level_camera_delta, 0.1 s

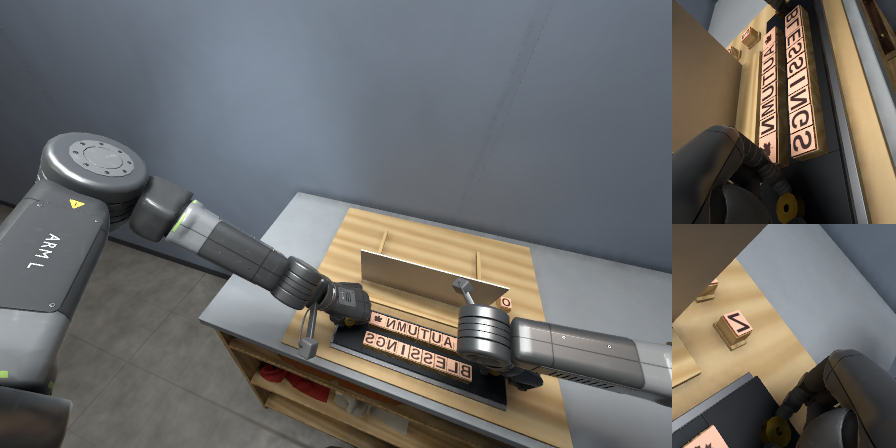R 318 584 209, 0 100 1, 100 0 6, 10, tips 15 29 124, 15 64 125, 6 44 64, -10 41 57, -22 41 52. L 31 584 309, -3 98 21, -100 -2 -6, 10, tips 16 -30 124, 15 -65 125, 7 -44 64, -10 -41 57, -22 -41 51. Base. Head 7 42. Camera 1489, 0 67 74, 100 0 0

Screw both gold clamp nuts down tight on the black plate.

R500499500499517499490t503510497i501490497m500501498r500500500l500500499 L502498502500517498490t499492498i502510498m500499499r499499499l500499499 B500500500
